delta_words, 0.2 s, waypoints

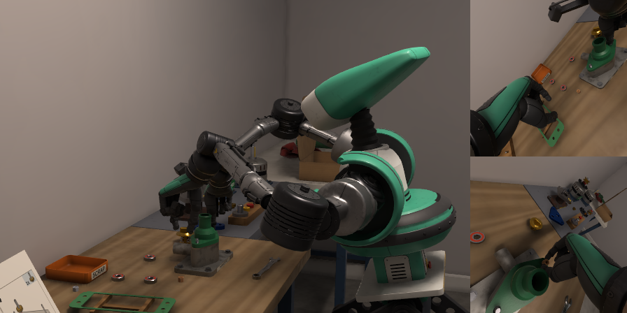R -56 485 1709, 0 100 -2, -11 2 99, 4, tips 15 33 124, 15 61 125, 6 44 74, -10 40 66, -21 39 60. L -113 409 1435, -1 100 0, 79 1 -61, 15, tips 15 -26 125, 15 -68 126, 6 -43 74, -10 -40 66, -22 -39 60. Base. Camera 575, 0 17 99, 100 -1 0

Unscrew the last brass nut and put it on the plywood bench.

R right 1 ccw 39 tipleft 1 close 4t501511496i502489496m500500497r500500497l500500498 L away 1 cw 1 close 1t500499499i499500500m500500499r500500500l501500499 B500500500
